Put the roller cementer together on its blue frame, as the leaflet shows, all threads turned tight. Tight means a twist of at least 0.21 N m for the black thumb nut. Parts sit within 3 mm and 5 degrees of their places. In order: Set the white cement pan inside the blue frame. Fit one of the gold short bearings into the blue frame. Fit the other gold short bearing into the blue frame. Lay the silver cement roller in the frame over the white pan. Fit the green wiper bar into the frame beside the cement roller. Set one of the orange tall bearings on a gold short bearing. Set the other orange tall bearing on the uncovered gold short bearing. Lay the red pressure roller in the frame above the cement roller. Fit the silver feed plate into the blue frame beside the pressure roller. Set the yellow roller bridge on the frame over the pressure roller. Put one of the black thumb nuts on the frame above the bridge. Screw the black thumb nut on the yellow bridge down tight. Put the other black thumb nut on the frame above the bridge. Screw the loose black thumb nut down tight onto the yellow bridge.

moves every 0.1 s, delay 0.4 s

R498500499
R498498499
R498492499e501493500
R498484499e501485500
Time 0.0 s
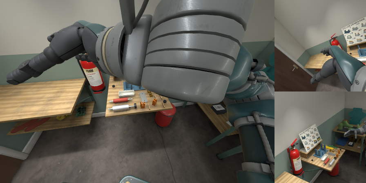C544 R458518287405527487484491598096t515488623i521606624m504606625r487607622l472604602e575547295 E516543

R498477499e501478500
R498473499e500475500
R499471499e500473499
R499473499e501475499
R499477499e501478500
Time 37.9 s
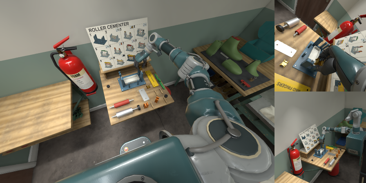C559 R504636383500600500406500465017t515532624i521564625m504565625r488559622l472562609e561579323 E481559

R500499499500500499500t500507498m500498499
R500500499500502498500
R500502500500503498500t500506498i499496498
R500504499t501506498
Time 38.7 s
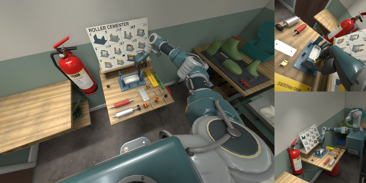C559 R505637384502600500406502467018t515532624i521564625m504565625r488559622l472562609e561579323 E481559

R500505498t501512497
hold
hold
hold
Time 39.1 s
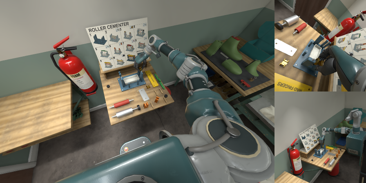C559 R505640384502600500406502467017t515533624i521564625m504565625r488559622l472562609e560580323 E481559

Rt501510497i500493498
Rt501509497
R499501498499500500500t501508498i500494498m500497499
R500506498498499500500
R500513499498499501500t501508498
R500521498
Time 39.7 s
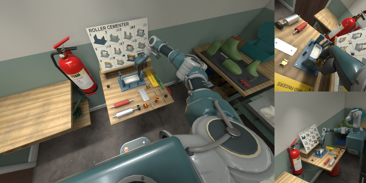C559 R505641384502600500406502467017t515533624i521564625m504565625r488559622l472562609e560580323 E481559

R500524498r500497499
R500523498
R500521498
R500520498
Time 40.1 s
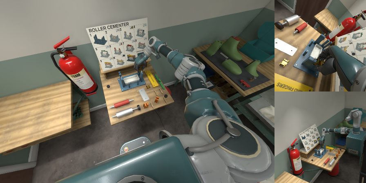C559 R505644384501600498406500466017t515532624i521564625m504565625r487561622l472562609e556582323 E481559

R501516498
R500511498
R501507497
R500503497
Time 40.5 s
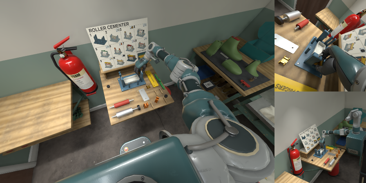C559 R505654384501600498406500466017t515532624i521564625m504565625r487560622l472562609e551585323 E481559

hold
hold
R500499498
hold
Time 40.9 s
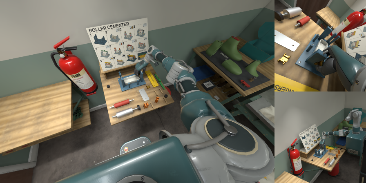C559 R505658384501600498406500466017t515532624i521564625m504565625r487560622l472562609e549586323 E481559

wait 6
Rt501507498i499496499m500498499r501498499
Rt500502500i500499500m500499500r500499500
Rt500499500i500501500m500501500r500501500l500501500
Rt500499500i500502500m500502500r500501500l500502500
Rt500498500i500502500m500502500r500502500l500503500
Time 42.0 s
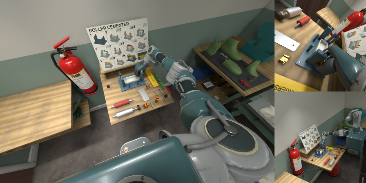C559 R505658384501600498406500466017t515532624i521564625m504565625r487560622l472562609e549586323 E481559

Rt500498500i500503500m500503500r500502500l500503500
Rt500497500i500504500m500504500r500503500l500503500
hold
Rm500504500
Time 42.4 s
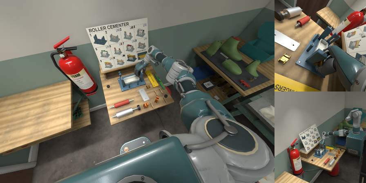C559 R505658384501600498406500466021t515530624i521566625m504566625r487562622l472564609e549586323 E481559

Ri501502500
R498496498
R499484497i500501500m500502501
R500469498t500498500i500498500m500499501r500502500l500502500
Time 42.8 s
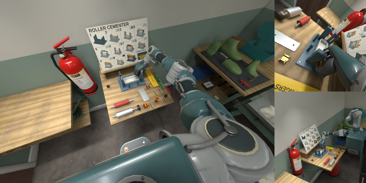C559 R505658384501600498406500466027t515528624i521569625m504569625r487565622l472567609e549586323 E481559

R501454498i499497500m500497500r500504500l500504500
R501447498500501500500
R503449493500504500500i499499501
R505457489500508501500e533485495
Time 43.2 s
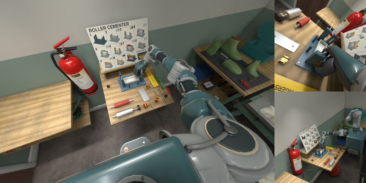C559 R505653384501600498406500466029t515527624i522570625m504572626r487566622l472567609e553585322 E481559

R508471486500513501500i500501500e537491489
R510482486500518501500e537496485
R510491484500520501500e537500481
R510494484500521502500e536499479
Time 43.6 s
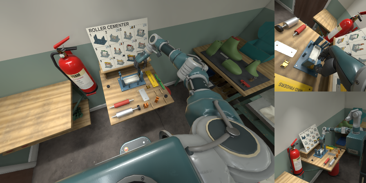C559 R506633382501600498404500471028t515526624i521568626m504569625r487569622l472571609e565578321 E481559

R511497483500520502500e534497478
R511499483500521502500
R511502483500521501500
R510505483501520501500
